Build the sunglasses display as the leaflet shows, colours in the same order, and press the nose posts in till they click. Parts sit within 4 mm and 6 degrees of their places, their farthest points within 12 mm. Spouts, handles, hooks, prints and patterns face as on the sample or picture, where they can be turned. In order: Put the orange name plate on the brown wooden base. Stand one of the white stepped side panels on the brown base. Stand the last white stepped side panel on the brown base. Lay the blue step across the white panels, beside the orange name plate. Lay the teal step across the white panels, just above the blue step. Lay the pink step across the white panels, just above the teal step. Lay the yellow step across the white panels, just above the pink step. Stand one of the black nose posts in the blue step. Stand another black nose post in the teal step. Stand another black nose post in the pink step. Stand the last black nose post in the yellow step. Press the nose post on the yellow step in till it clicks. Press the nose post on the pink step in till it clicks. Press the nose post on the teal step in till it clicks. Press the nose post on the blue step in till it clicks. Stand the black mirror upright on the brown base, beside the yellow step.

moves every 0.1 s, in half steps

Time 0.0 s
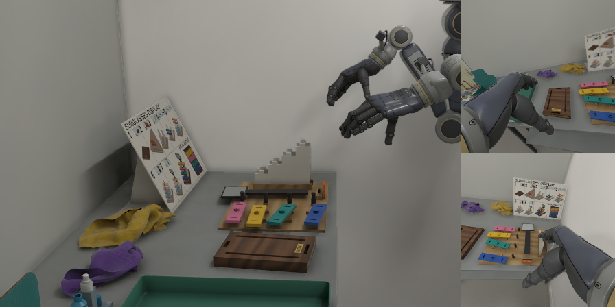C515 R582588707477587457411499546096t515488623i521606624m504606625r487607622l472604602e658609704 L573587598460588527591534525096t515512623i521394624m504394625r487393622l472396602e671607599

R502498501 L502498501
hold
Ri501500500r500489501l500498501
R503500499i502500500m501500500r500458494l502476507 L503500499
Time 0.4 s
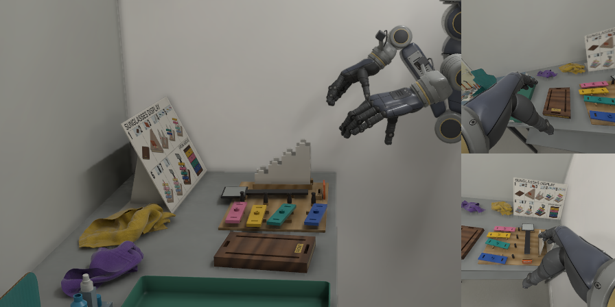C515 R582588707477587457411499546096t515488623i522605624m504606625r487601622l472603603e657609704 L573587598460588527591534525096t515512623i521394624m504394625r487393622l472396602e670607599

Rm502500500r502436467l506446496
Rm502500500r503447447l507438468
Ri501500500r502475452l504460454
hold
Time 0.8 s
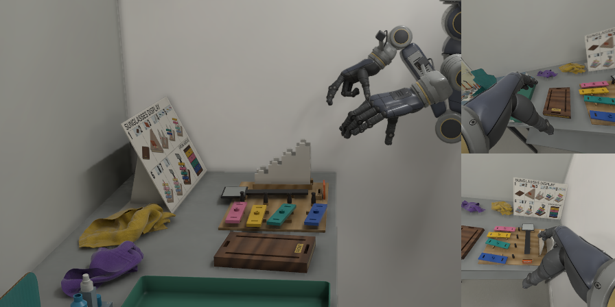C515 R582588707477587457411499546096t515488623i523605624m506606625r490540571l478538570e658609704 L573587598460588527591534525096t515512623i521394624m504394625r487393622l472396602e671607599

Rr500500493l501500485
Rt500501500i500499500m500499500r500500497l501500494
R498508499502498501500t500509501i500488501m500491500l501500496 L505498491500498500500
R494524498506496500500t500511501i500485501m500488500 L511498474500492500500
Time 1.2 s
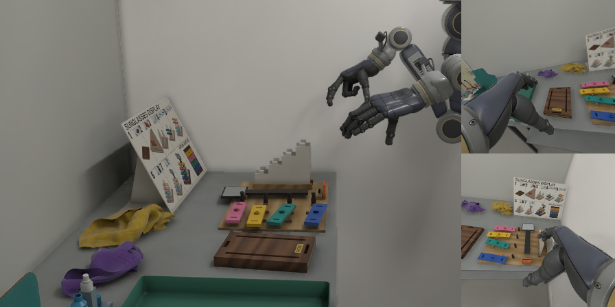C515 R582589707477588458411498545092t515493624i524598625m506602625r490540566l479539560e658609704 L573587597460588526590534527096t515512623i521394624m504394625r487393622l472396602e671607599

R487546495513492498500t500515501i500486500m500488500 L519500452500486500500
R479566493520490498500t500512500i500489500m500488500 L526500433500482500500
R474580491523488500500t500513500i500488500m500488500 L529498417500478500500
R471588492526486498500t500514500i500487500m500488500 L529500411500476500500
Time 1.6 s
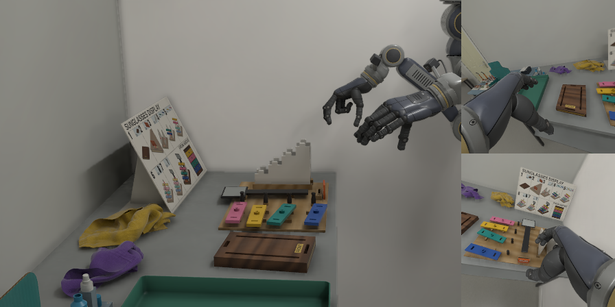C515 R577605706482594470407494537061t515508624i524582625m506586625r490540566l479539560e669608702 L578587581456588520585533540096t515512623i521394624m504394625r487393622l472396602e673608599

R469590491526484498500t500513500i500488500m500488500 L530500409500476500500
R469590491525484500500t500511500i500489500m500488500 L531498409500476500500
R471590492525486502500t500509500i500495500m500488500 L531498409500474500500
R471592492527486503500t500502500i500496500m500495500 L531498409499474502500
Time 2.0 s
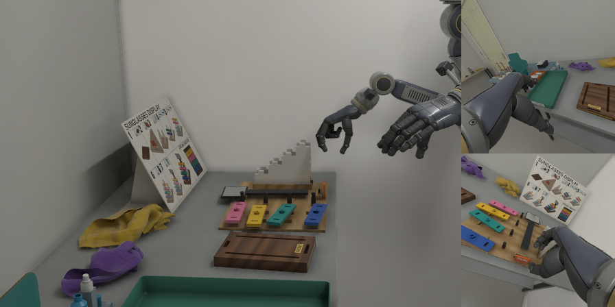C515 R570625705485598486404488524035t515522624i524571625m506572625r490540566l479539560e675608703 L584587561453588512576533555096t515512623i521394624m504394625r487393622l472396602e673608598

R471588492526486505500t500502500m500496500 L531498411499476502500
R474580491522486503500i500499500m500499500 L526500418498478499500
R479566495518490504500t500508498i500496499m500495498r500500499l500500499 L520500435499482497500
R484546497513494505500t500503500i500499500m500499500r500500501l501500500 L516498455500486500500
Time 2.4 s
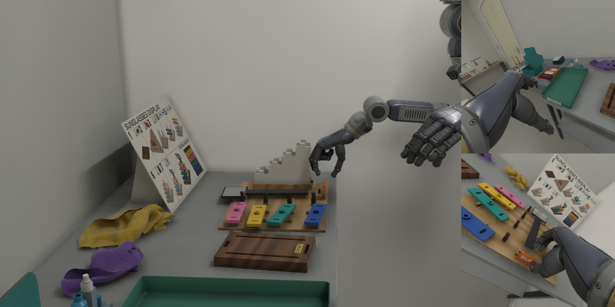C515 R564641703483599500402483513028t515525624i524568625m506568625r490540565l479539559e676607704 L589587544452588505567533566096t515512623i521394624m504394625r487393622l472396602e671607596

R494526498508496503500t500506499i500496499m500497499r500500499l500500499 L511498474
R500508500t500497501i500501501m500502501r500500501l500500501
Rt500498500 L504500499
hold
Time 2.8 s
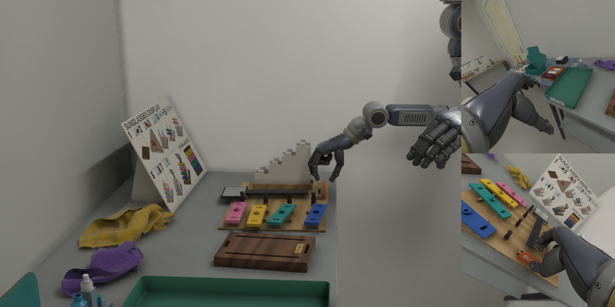C515 R564643703483598502402482511029t515525624i524568626m506569625r490540566l478539560e676607704 L590587542452587504566534567096t515512623i521394624m504394625r487393622l472396602e671607595

Rt500499500i500501500l501500500
hold
L501498503
R501498503
hold
L504498501
R502498501
hold
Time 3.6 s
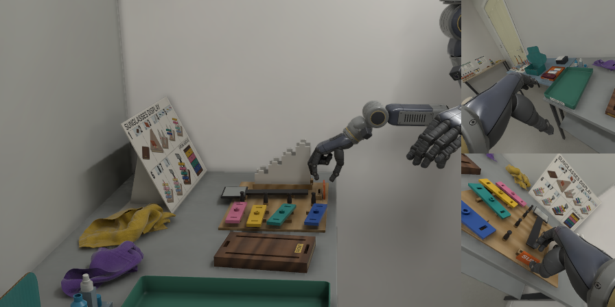C515 R563643703482598502402482512030t515524624i524569626m506569625r490540566l479539560e676607704 L590587542452587504566534567096t515512623i521394624m504394625r487393622l472396602e671607595

R502502501t500504500i500494500m500495500
R502514501
R502528501501500498500i500494500m500495500
R502532501t500503501i500494500m500495500
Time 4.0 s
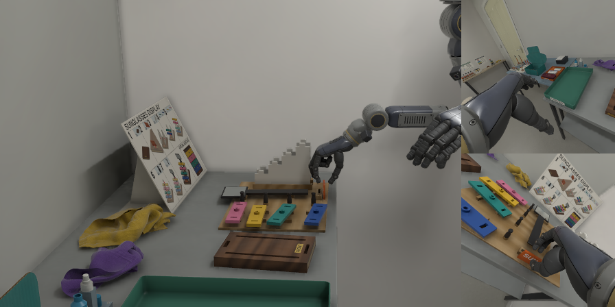C515 R564646703483599502402483512021t515528624i524563626m506565625r490540566l479539560e676607704 L590587542452587504566534567096t515512623i521394624m504394625r487393622l472396602e671607595

R502526501t500503500i500494500m500495500
R502516501t500504500i500494500m500495500
Rt500505500i500494500m500495500
Ri500494500m500495500
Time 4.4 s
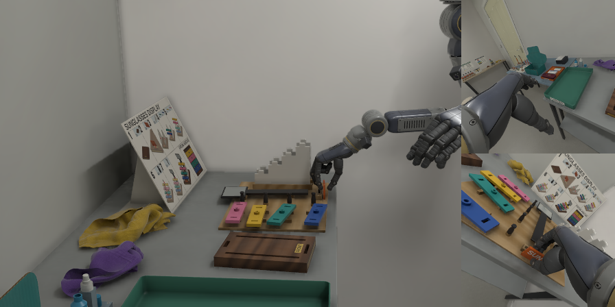C515 R563650703483599502402483511013t515531624i524557626m506560625r490540566l479539560e676607704 L590587542452587504566534567096t515512623i521394624m504394625r487393622l472396602e671607595

Rt500504500i500494500m500495500
Rt500505500m500495500
Rt500505500i500497499m500495500
Rt500503499i499496498m500499499
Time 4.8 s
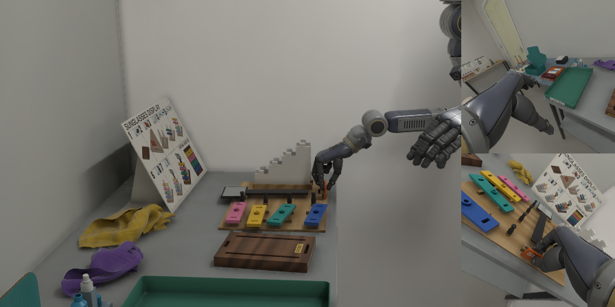C515 R563650703483599502402483511003t515535625i524552626m506553626r490540566l479539560e676607704 L590587542452587504566534567096t515512623i521394624m504394625r487393622l472396602e671607595

Rt501508497i498493498m500498498r500501498l500500498
Rt501514495i498491497m500496497r500500497l500500497
Rt502515495i498492497m500494497l501500497
R502494501i498491497m500493497r500500497l501500497
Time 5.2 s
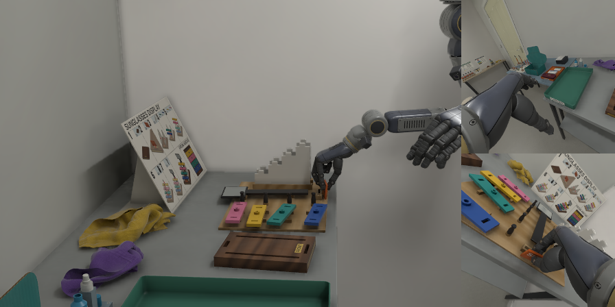C515 R563650703483599502402483511001t515536624i524550626m506553625r490540564l479539557e676607704 L590587542452587504566534567096t515512623i521394624m504394625r487393622l472396602e671607595

R502480501t502515495r500500497
R503466499i497492497l500500498
R505460487m499494497r500500497l500500498
R507462467
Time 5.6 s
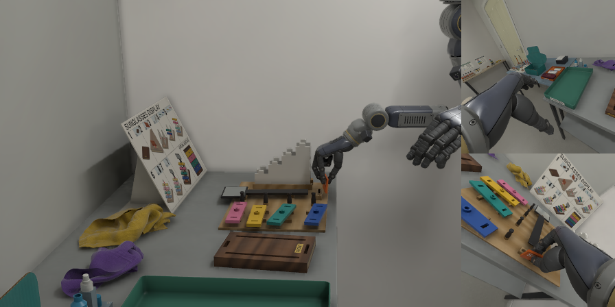C515 R564644702483599503402483511000t515536624i524550626m507553625r490540561l479539555e676607704 L590587542452587504566534567096t515512623i521394624m504394625r487393622l472396602e671607595

R512472436498500499500r500501497l500501498
R517482408499500497500
R519488397
R518490392499500497500t503515495r500501498l500501498
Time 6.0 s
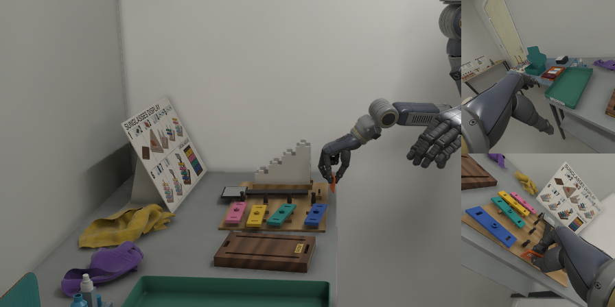C515 R567640684484599502402484512001t515536624i524550626m506553625r490541558l478540553e674608706 L590587542452587504566534567096t515512623i521394624m504394625r487393622l472396602e671607595

R518490392499500496500
R520490393
R520492393499500497500r499501499l500501499
R520492395499500497500
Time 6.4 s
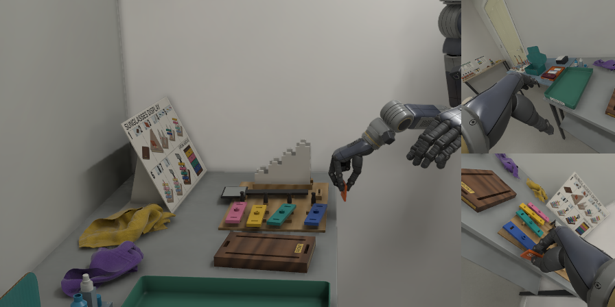C515 R571638661487599502402486512001t515536624i524550626m506553625r490542556l478541551e663609706 L590587542452587504566534567096t515512623i521394624m504394625r487393622l472396602e671607595

R518492398499500497500
R517492408499500497500
R514494431499500497500
R509496455499500497500
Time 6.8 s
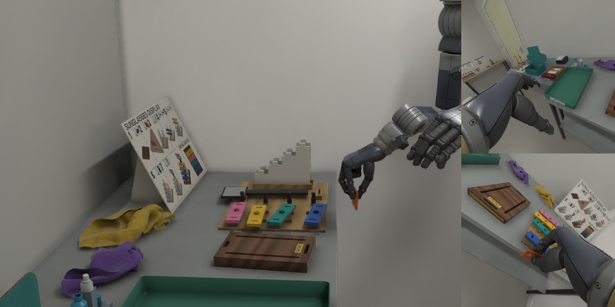C515 R574637641488599502401488512001t515536624i524550626m506553625r490542556l478542551e650608701 L590587542452587504566534567096t515512623i521394624m504394625r487393622l472396602e671607595

R505496479
hold
hold
hold
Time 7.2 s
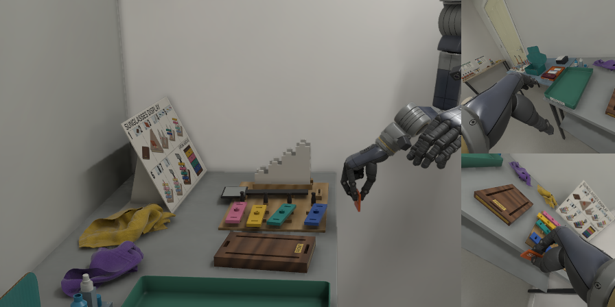C515 R575636638489599502401489512001t515536624i524550626m506553625r490542556l478542551e648607699 L590587542452587504566534567096t515512623i521394624m504394625r487393622l472396602e671607595

B503503499
B509509496
B518518492
B526527489
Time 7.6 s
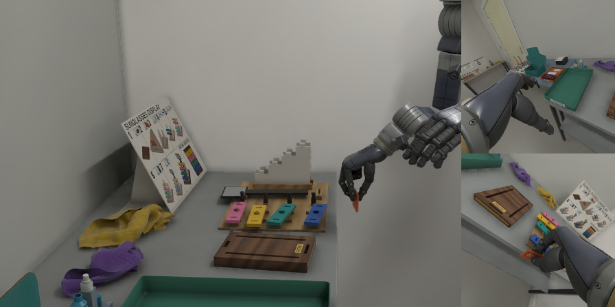C515 R572636636489599501402489513001t515536624i524550626m506553625r490542556l478542551e645607695 L587586540451587504567534566096t515512623i521394624m504394625r487393622l472396602e667607591

B534535486
R498502493 B539540484
Rt504516494r500501500 B543543483
B544545482
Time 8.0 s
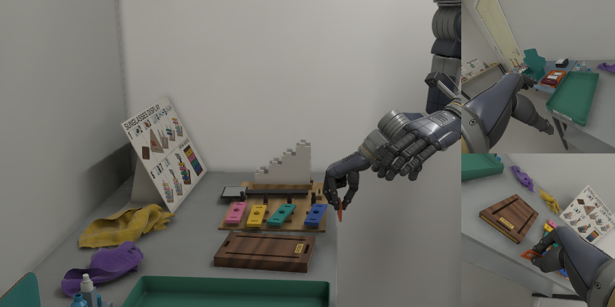C515 R559637620489599502402489518000t515536624i524550626m506553625r490542556l478542551e635607677 L568587523452587507570534563096t515512623i521394624m504394625r487393622l472396602e652607572

B543544482
B540541483
B536536485
B530530488
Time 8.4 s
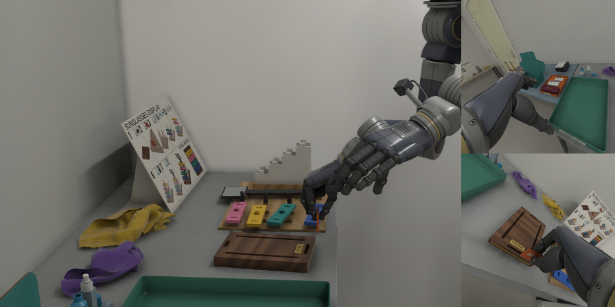C515 R544637605489599503403489523000t516536624i524551626m506553625r490543556l478542551e623607659 L548587508452587509573533559096t515512623i521394624m504394625r487393622l472396602e635607553

B522523491
B514514494
hold
hold
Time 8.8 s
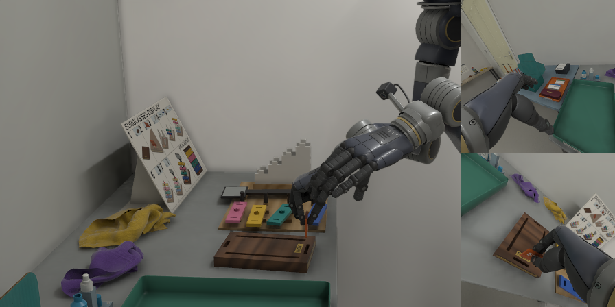C515 R537637600489599503404489525000t516536624i524551626m506553625r490543556l478542551e619608652 L540587502453588510574533558096t515512623i521394624m504394625r487393622l472396602e628607546

hold
hold
hold
hold
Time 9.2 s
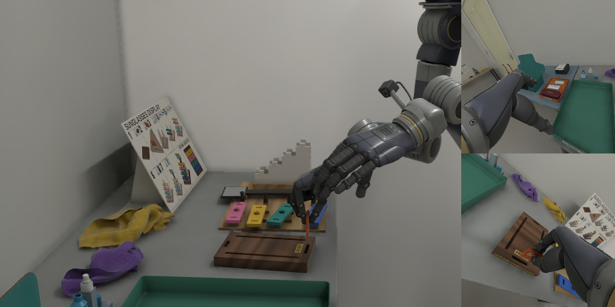C515 R538636601489599503404489525000t516536624i524551626m506553625r490543556l478542551e618607652 L541587503452587510574534558096t515512623i521394624m504394625r487393622l472396602e628607546

hold
hold
hold
hold
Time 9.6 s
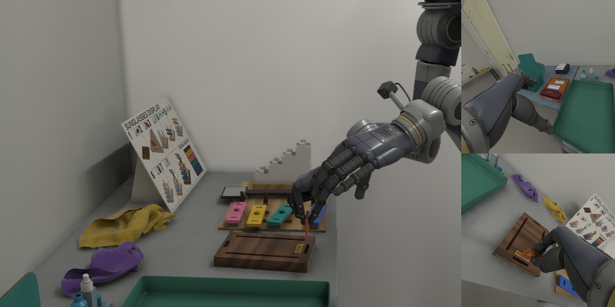C515 R538636600489599503404489525000t516536624i524551626m506553625r490543556l478542551e618607652 L541587503452587510574534558096t515512623i521394624m504394625r487393622l472396602e628607546

R501516498
R498532493
R498534493
R500528494
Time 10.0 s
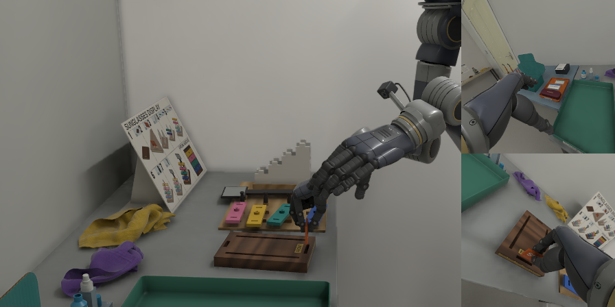C515 R537642599489599503404489525000t516536624i524551626m506553625r490543556l478542551e618607652 L541587503453587510574534558096t515512623i521394624m504394625r487393622l472396602e628607546

R503518497
hold
R501498503
hold
hold
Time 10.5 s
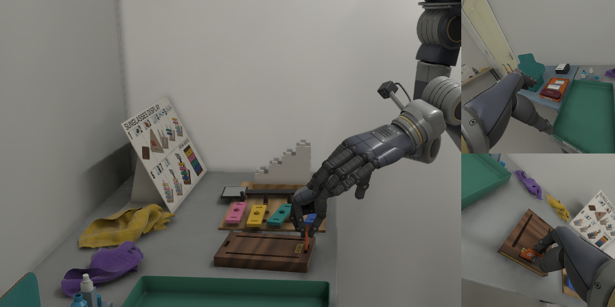C515 R538644599489599503404489525000t516536624i524551626m506553625r490543556l478542551e618607652 L541587503453587510574534558096t515512623i521394624m504394625r487393622l472396602e628607546

hold
hold
R501500503497502497500
R501502504493504495500
R498504506489504494500
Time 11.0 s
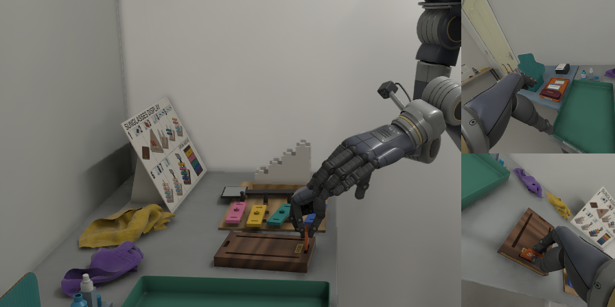C515 R537645599492600500404492527000t516536624i524551626m506553625r490543556l478542551e618607652 L541587503453587510574534558096t515512623i521394624m504394625r487393622l472396602e628607546

R498504506488504492500
R501502504490504492500
R501502504493504495500
R501506503
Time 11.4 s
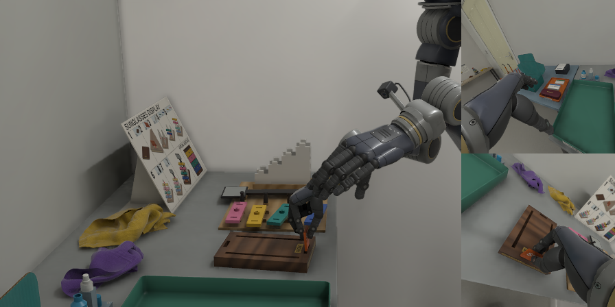C515 R537646599496600493405498530000t516536624i524551626m506553625r490543556l478542551e618607652 L541587503453587510574534558096t515512623i521394624m504394625r487393622l472396602e628607546

R502512501498500499500
R502514501
R501518503
R503526503
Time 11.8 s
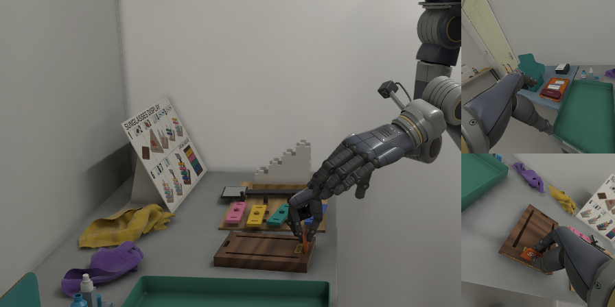C515 R537647599495600492405498530000t516537624i524551626m506553625r490543556l478542551e619607652 L541587503452587510574534558096t515512623i521394624m504394625r487393622l472396602e628607546

R506534502
R508536503t501514495i497491496
hold
hold
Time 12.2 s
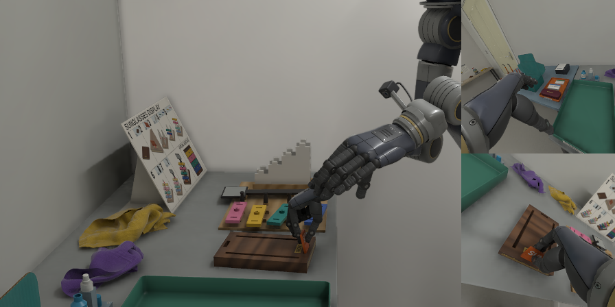C515 R536648599494600492405497530000t515538623i524552626m507554625r490543556l478542551e619607652 L541587503452587510574534558096t515512623i521394624m504394625r487393622l472396602e628607546

hold
R510532501t502516495i497488496m499492497
R510534501t503526489i495482493m499487493r500500501l501499501
R512538502t504532485i494479491m498483491l501500501
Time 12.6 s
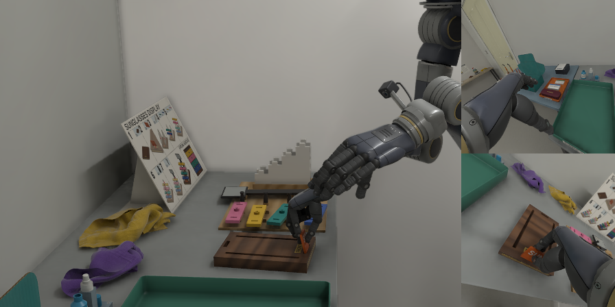C515 R536648599495600492405497530000t515538623i526551626m508553624r490543556l478542551e619607652 L541587503452587510574534558096t515512623i521394624m504394625r487393622l472396602e628607546

R511544504t505533484i493479490
R509550503i492481491m496485492r500500499
R509556505l500500499
hold
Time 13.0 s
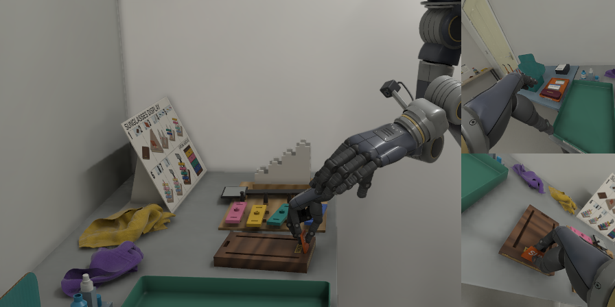C515 R536649599494599491405497530000t515538623i524551626m506552624r490543556l478542551e619607652 L542587503452587510574534558096t515512623i521394624m504394625r487393622l472396602e628607546

R511556506
hold
hold
R509540505504500495500
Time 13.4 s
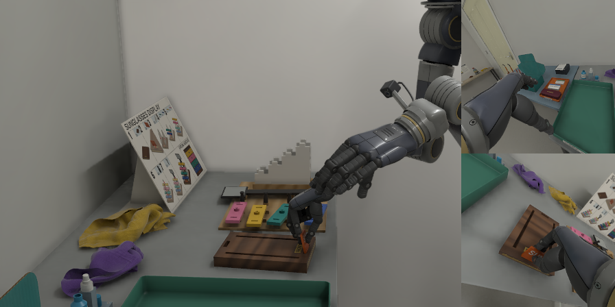C515 R536648599494599491405497530000t515538623i524551626m506553624r490542556l478542551e619608652 L542587503452587510574534558096t515512623i521394624m504394625r487393622l472396602e628607546

R505524504503500497500
R499510502500500500500
R496496499499500502500
R499490497502500505500
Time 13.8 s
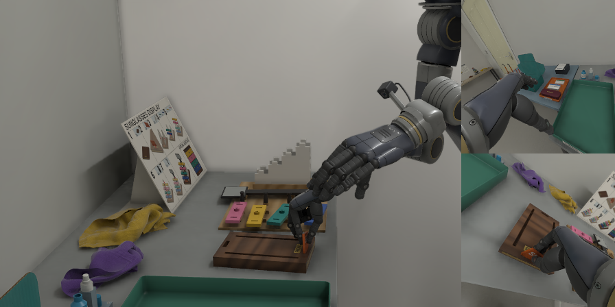C515 R536649599494599491405497530000t515537623i524551626m506552625r490542556l478542551e620608653 L541587503453587510574534558096t515512623i521394624m504394625r487393622l472396602e628607546

R501486498504500506500
R504488499506502506500
R504492499507502509500
R504496499507502509500
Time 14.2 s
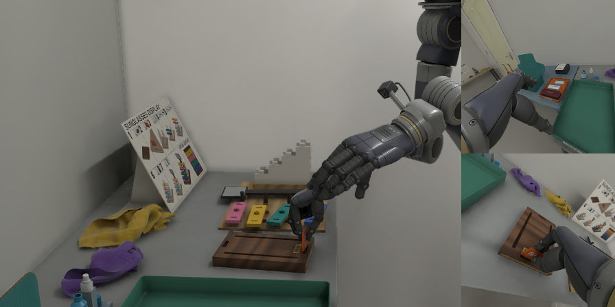C515 R536647599488599496405490531000t515538623i524551626m506552625r490542556l478542551e620608652 L541587503453587510574534558096t515512623i521394624m504394625r487393622l472396602e628607546

R504500499508500507500
R504500499508500507500
R504498499506502508500
R506498500506502508500
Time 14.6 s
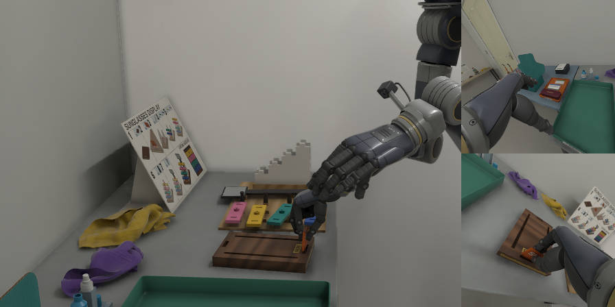C515 R537646599483598501406483531000t515538623i524551626m506552625r490542556l478542551e620608652 L541587503453587510574534558096t515512623i521394624m504394625r487393622l472396602e628607546

R506500500508502507500
R504500501508502507500
R502498501507502509500
R504498499506500508500
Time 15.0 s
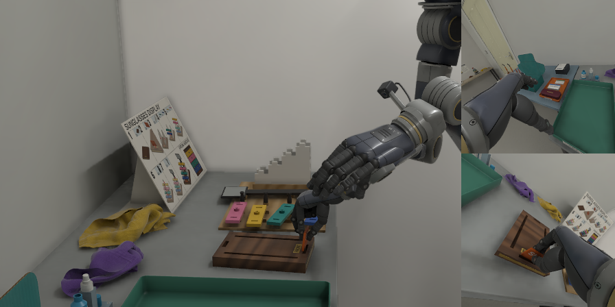C515 R537646599477597507408476531000t515538623i524551626m506552625r490542556l478542551e620608652 L541587503453587510574534558096t515512623i521394624m504394625r487393622l472396602e628607546

R504498499506500506500
R504500501
hold
hold
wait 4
